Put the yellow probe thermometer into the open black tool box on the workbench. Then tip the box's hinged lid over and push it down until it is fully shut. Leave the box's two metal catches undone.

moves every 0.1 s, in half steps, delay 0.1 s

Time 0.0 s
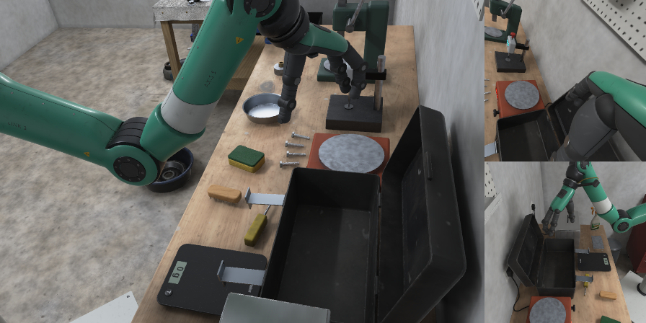C541 R524609411500600500587500549119t521486652i530630654m506630655

hold
R495508502502504497500t500506501i500494501m500494500
R485522503504508489500t500511501i500489501m500488500
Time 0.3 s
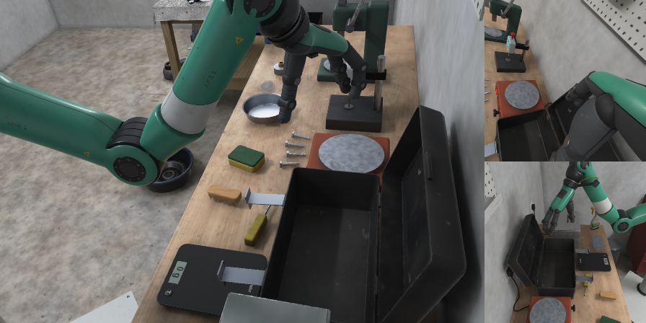C541 R524609411500600500587500549119t521487652i530629654m506630655

R473538503505514482500t500511501i500487500m500488500
R465548505506518478500t500512500i500489500m500488500
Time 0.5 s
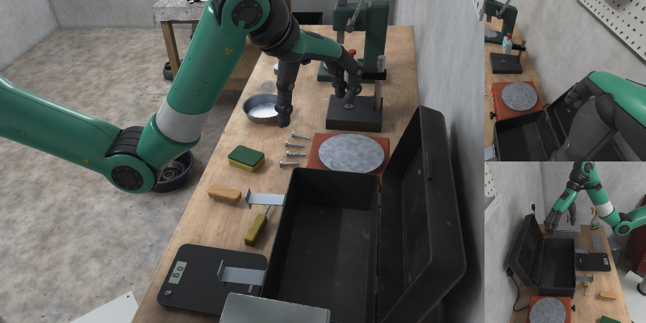C541 R522612411506600502589494545105t521495653i530620655m506621654

R461554508507522474500t500512500i500489500m500488500
R459554507509524475500t500512500i500488500m500488500
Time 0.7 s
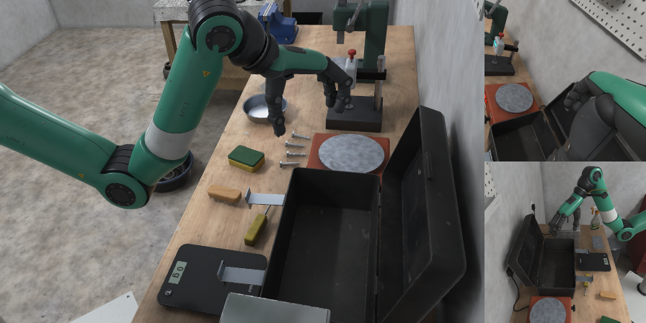C541 R518618412516599503591484538091t521502653i530613655m506614654

R457554508507524479500t500512500i500489500m500488500
R456554510506526481500t500511500i500488500m500488500
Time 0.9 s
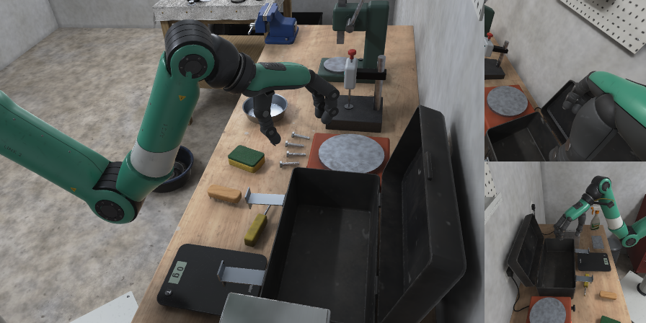C541 R514624413525597505592474528075t521510653i530605655m506606655

R454552513506530485500t500510500i500488500m500488500
R453550515505532487500t500509500i500495500m500494500
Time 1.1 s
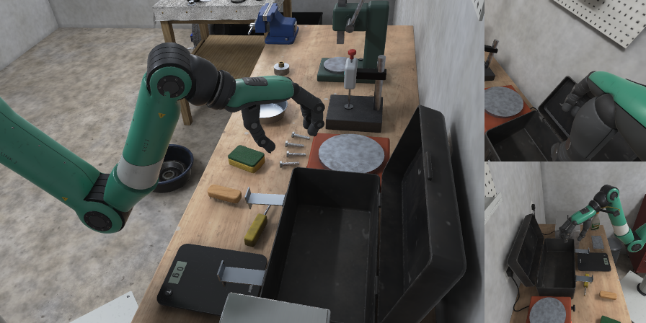C541 R509630414533594504593467518061t521517653i530597655m506598655

R453546515503532490500t500507500i500495500m500495500
R451542514503532495500t500502500m500497500
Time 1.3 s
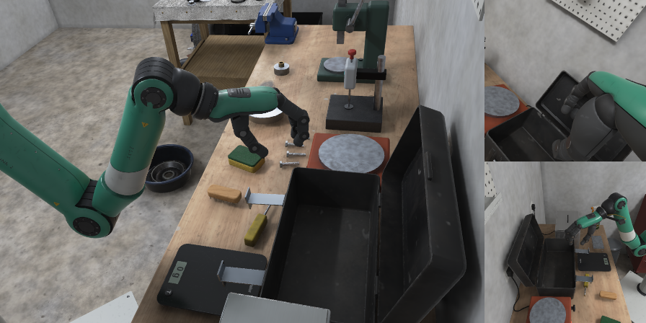C541 R504635416538593502592462505051t521522653i530593655m506594655

R453538515503534502500t500498500i500499500m500499500
R455536514503534506500t500503499i500497499m500498499
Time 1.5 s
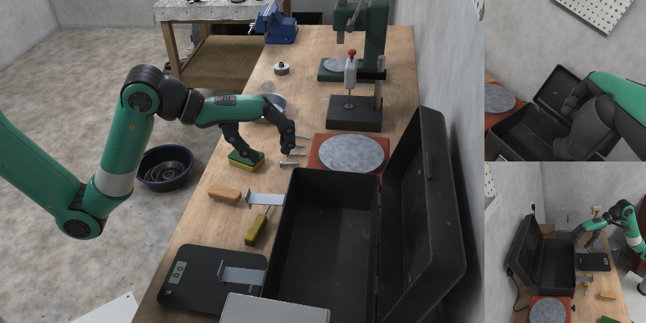C541 R498639417539592499592461493047t521524653i530591655m506592655

R457544515501534510500t500502500i500499500m500499500
R459560516502532513500t500503500i500498500m500499500
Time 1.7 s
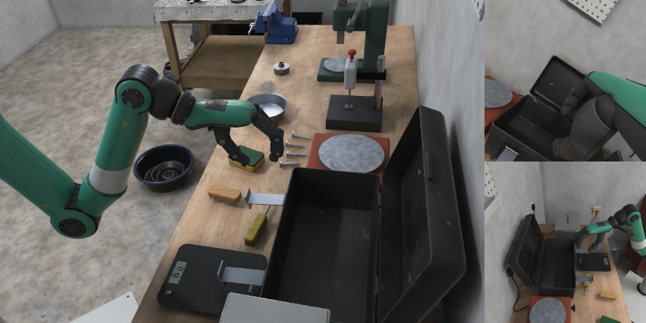C541 R493643418537593495591463480046t521524653i530590654m506591654

R466574515504528514500t500506500i500496500m500498500
R474584513503522515500t500501500i500501500m500500501
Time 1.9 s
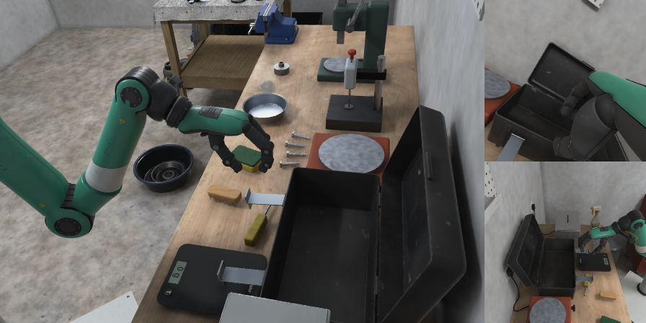C541 R489651420532595492589468469044t522526653i530589655m506590654

R482590511503516515500t500499500m500501500
R489592508504512514500m500501500
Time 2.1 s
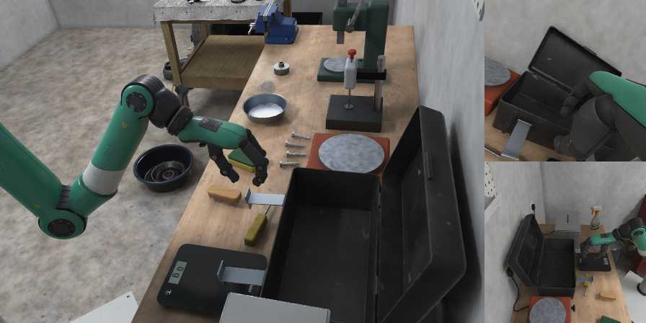C541 R486660421526596491588473462041t522528653i530589654m506590655

R493592505504508514500
R497590505504504514500t500499500
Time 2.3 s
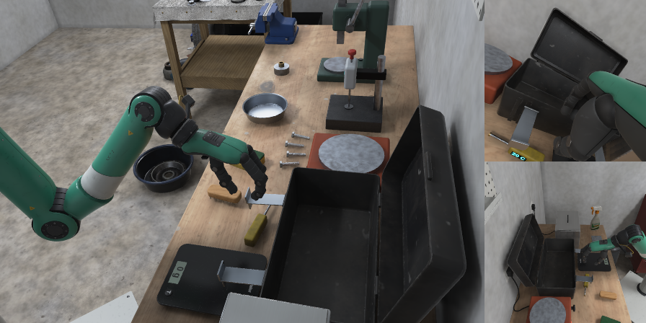C541 R485671422520598492588478458044t521526653i530590655m506591654

R498576503503502511500
R498558503502502508500
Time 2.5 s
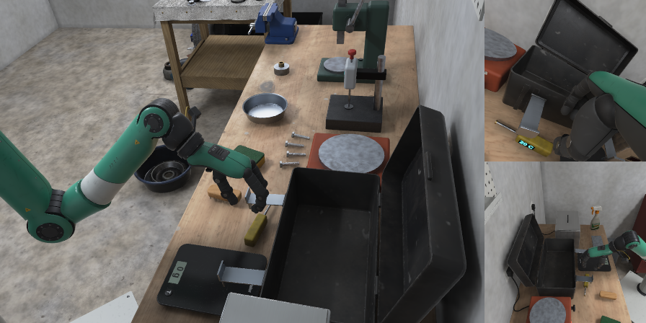C541 R484681422515599493588483456044t521526653i530590655m506591654

R499534502
R500512500502500501500
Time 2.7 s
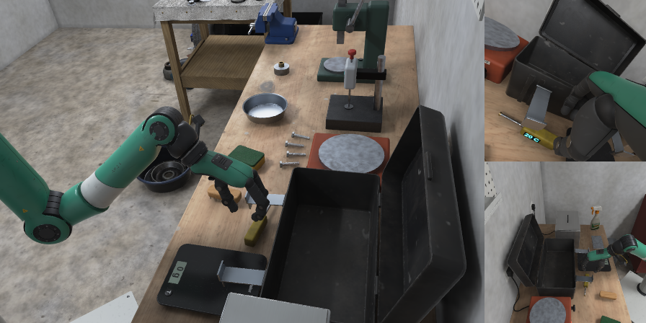C541 R484686423512599493588486455045t521526653i530590655m506591654

R500500500
hold
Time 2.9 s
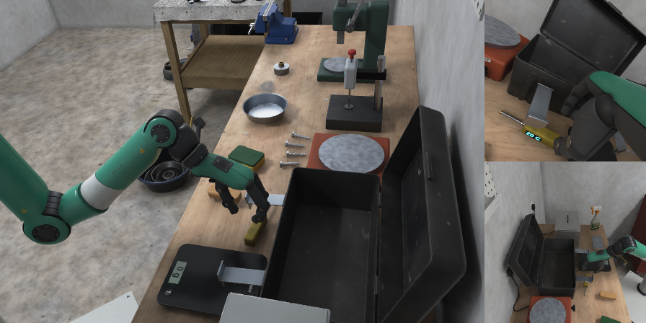C541 R484687423512599494588486455045t521526653i530590655m506591654

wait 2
R503520499
R504542497
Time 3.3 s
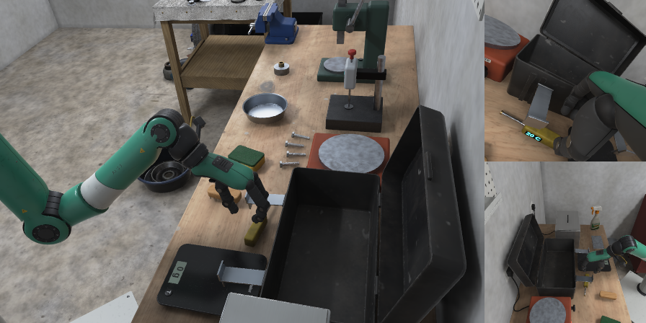C541 R484687423512599494588486455045t521526653i530590655m506591654

R505550496
R505548496
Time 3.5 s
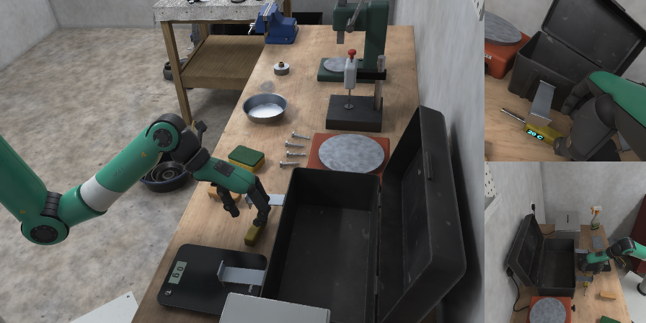C541 R484691422512599494588486455045t521526653i530590655m506591654

R504542497
R504538497
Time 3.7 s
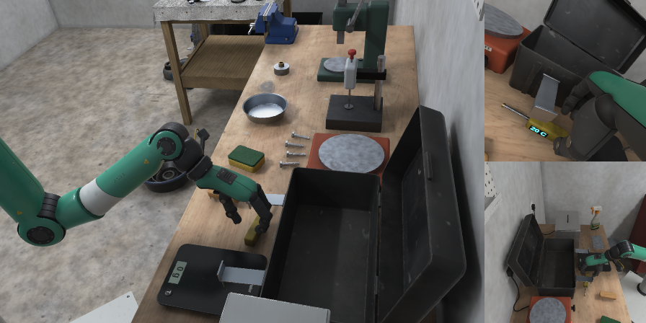C541 R485697422512599494588486455045t521526653i530590655m506591654

R504536497
R503532499
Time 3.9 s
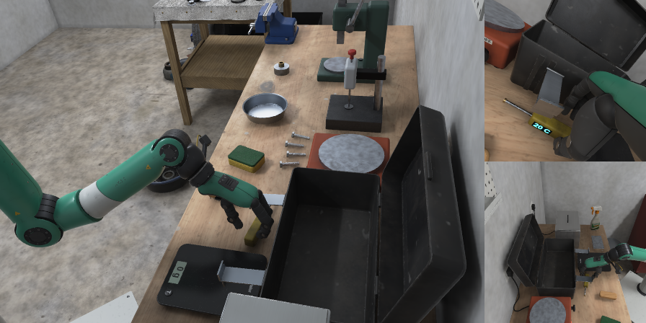C541 R485701422512599494588486455045t521526653i530590655m506591654

R500518500
R500504500
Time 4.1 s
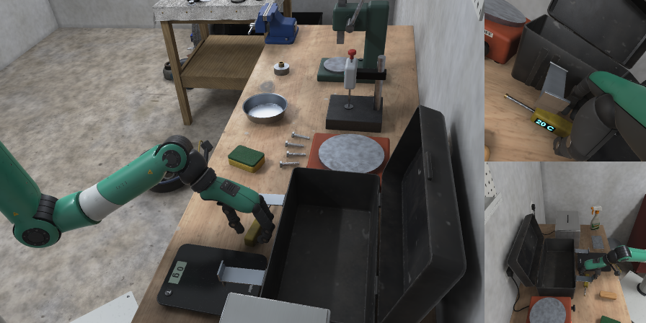C541 R486705422512599494588486455045t521526653i530590655m506591654

hold
hold
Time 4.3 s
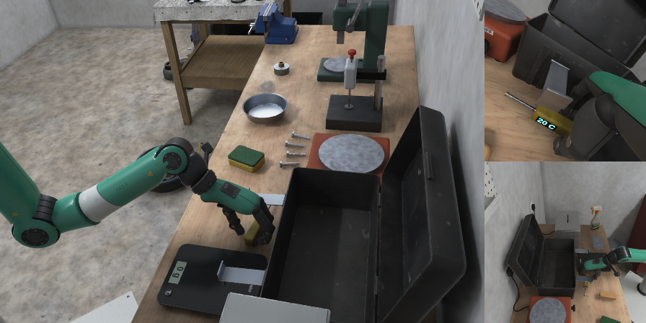C541 R486705422512599494588486455045t521526653i530590655m506591654

Rt500505500i500495500m500495500
hold
Ri500495500m500495500
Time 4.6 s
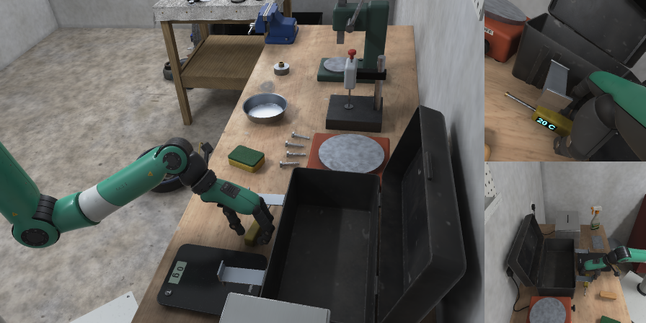C541 R486705422512599494588486455039t521528653i530588655m506588655

Rt500504500i500495500m500495500
Ri500495500m500495500
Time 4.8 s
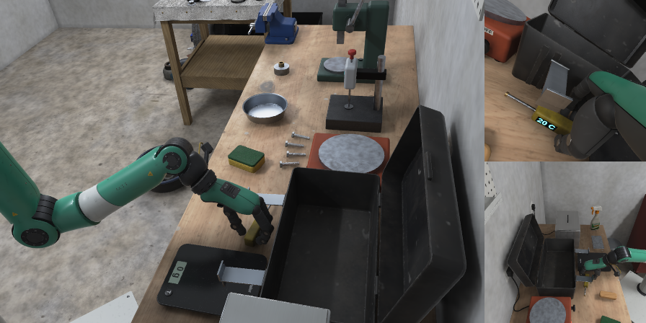C541 R486705422512599494588486455034t521530653i530585655m506585654

Rt500504500i500495500m500495500
Rt500504500i500495500m500495500
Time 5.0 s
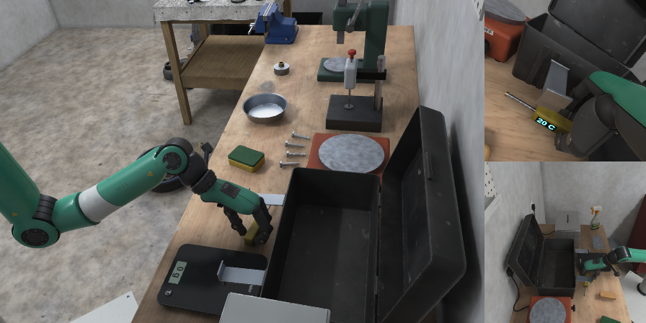C541 R486705422512599494588486455029t522533653i530581655m506582655

Rt500504500i500495500m500495500
Rt500499500i500499500m500495500
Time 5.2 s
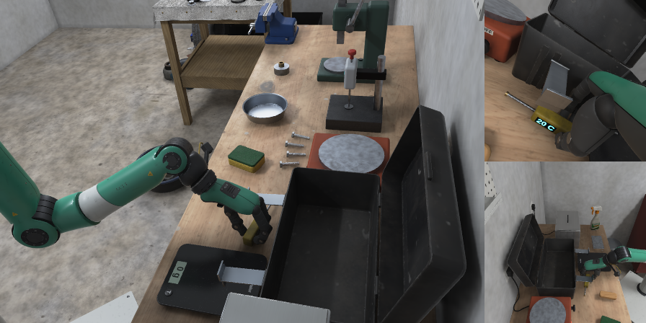C541 R486705422512599494588486455024t522534653i530579655m506579655

Rt500504499i500497499m500499499
Rt501513496i500492497m500498498
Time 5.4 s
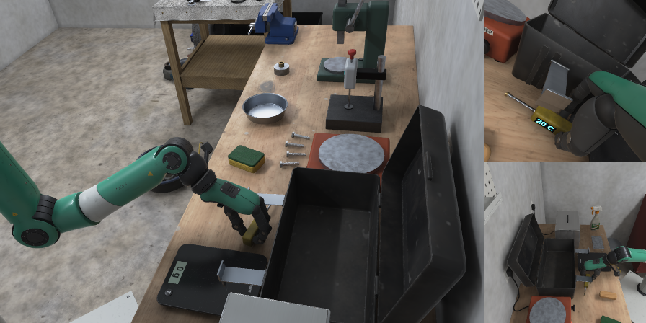C541 R486705422512599494588486455024t522533653i530578655m506577655

Rt502521494i500488496m500496497
Rt502521494i500488496m500494498
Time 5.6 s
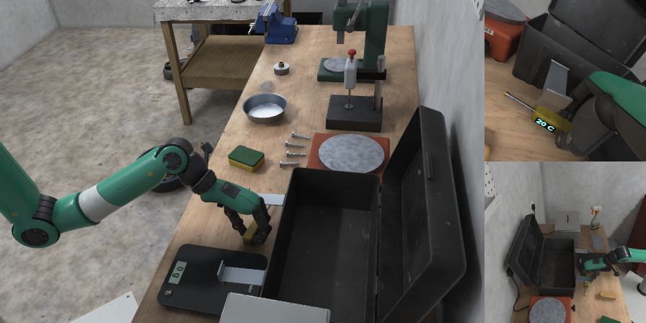C541 R486705422512599494588486455022t522535653i530577654m506578654

Ri500487496
hold
hold
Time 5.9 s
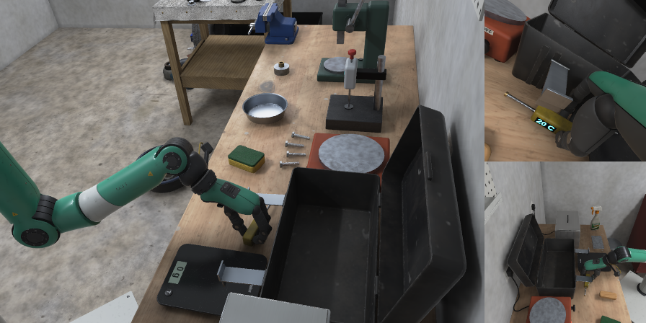C541 R486705422512599494588486455021t522536653i530577654m506577654

R481492505
R460484510
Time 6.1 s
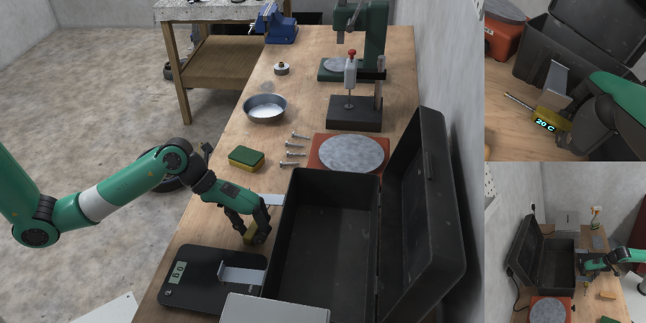C541 R486705422512599494588486455021t522536653i530577654m506577654

R445488513
R439490514
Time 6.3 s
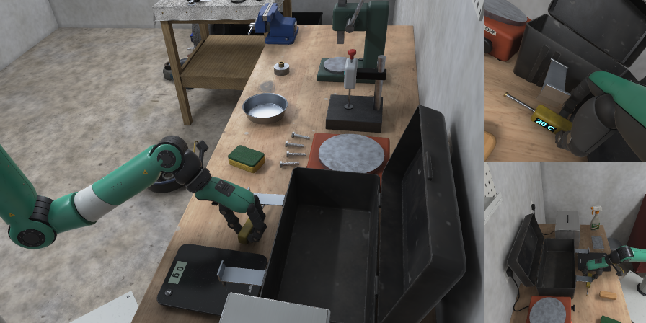C541 R481704423513599494588486455021t522536653i530577654m506577654

R450466511502498501500
R468436505503498499500
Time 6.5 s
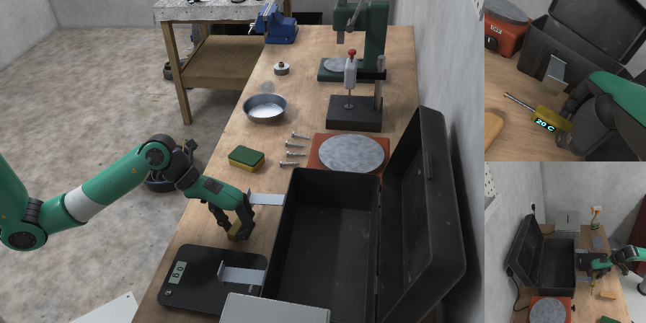C541 R475703424513599494588486455021t522536653i530577654m506577654

R487412499504496500500
R503396495504496500500
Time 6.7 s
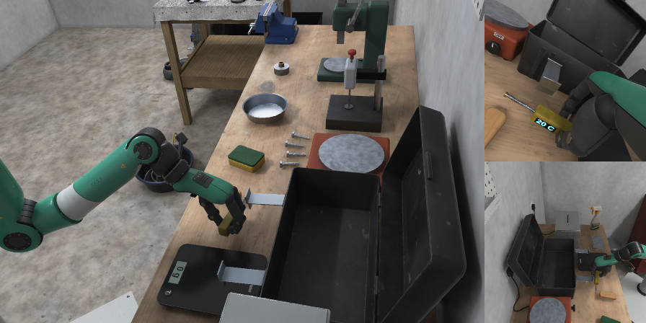C541 R471696425513599495589486456021t522536653i530577654m506577654

R515392490504496500500
R521398487504496500500
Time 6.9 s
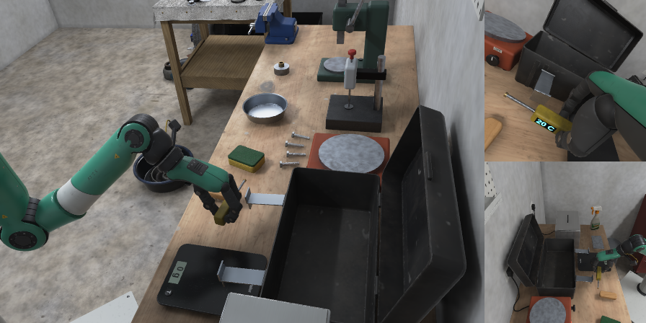C541 R471685424514599497589486457021t522536653i530577654m506577654

R548420476503494499500
R576448462501490498500
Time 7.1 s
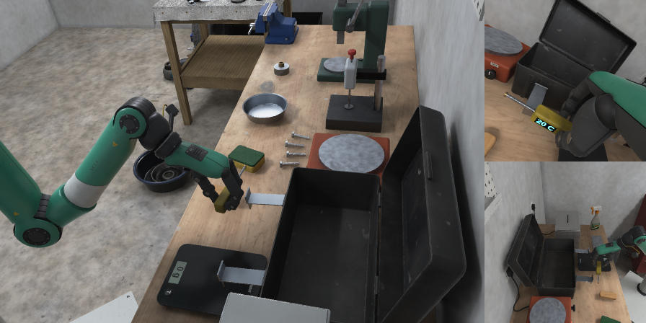C541 R473674423514599499590487458021t522536653i530577654m506577654

R592474455498490499500
R594490454498492499500
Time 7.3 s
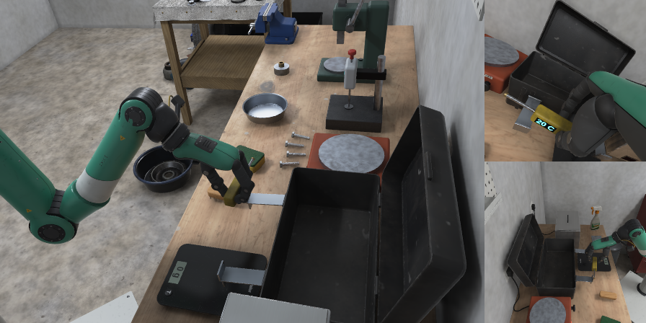C541 R481668419515599500591486462021t522536653i530577654m506577654

R596498455497490496500
R599500455498490495500
